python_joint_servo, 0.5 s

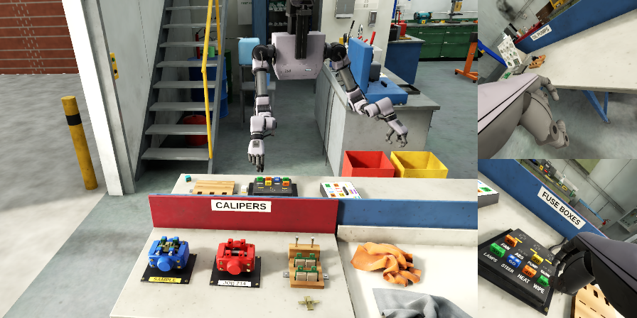R joints 22 -1 82 -4 -62 6, 630 -274 111, 11 0 -99, 99 -9 11, 19, tips 14 30 124, 22 64 125, 5 64 125, -12 42 61, -27 37 56. L joints -1 27 107 2 -78 46, 461 459 122, 0 -1 -100, -79 -62 0, 24, tips 15 -20 109, 23 -74 110, 5 -43 74, -11 -40 66, -27 -38 59. Torso joints 604. Base. Camera 2068 -393 884, -89 1 -45, 3 100 -3
right.servo_j([0.391, -0.014, 1.437, -0.075, -1.078, 0.105])
right.gripper.move(0.019)
right.move_thumb(0.014, 0.030, 0.124)
right.move_index(0.022, 0.064, 0.125)
right.move_middle(0.005, 0.064, 0.125)
right.move_ring(-0.012, 0.042, 0.061)
right.move_little(-0.027, 0.037, 0.056)
left.servo_j([-0.020, 0.476, 1.875, 0.038, -1.363, 0.801])
left.gripper.move(0.024)
left.move_thumb(0.015, -0.020, 0.109)
left.move_index(0.023, -0.074, 0.110)
left.move_middle(0.005, -0.043, 0.074)
left.move_ring(-0.011, -0.040, 0.066)
left.move_little(-0.027, -0.038, 0.059)
torso.move(0.604)
base.move(0.000, 0.000, 0.000)

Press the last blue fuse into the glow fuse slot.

right.servo_j([0.394, -0.015, 1.446, -0.075, -1.091, 0.103])
right.gripper.move(0.020)
right.move_thumb(0.015, 0.030, 0.125)
right.move_ring(-0.012, 0.041, 0.065)
right.move_little(-0.027, 0.038, 0.059)
left.servo_j([0.079, 0.493, 1.640, -0.133, -1.567, 1.340])
left.move_index(0.024, -0.073, 0.110)
left.move_middle(0.005, -0.044, 0.074)
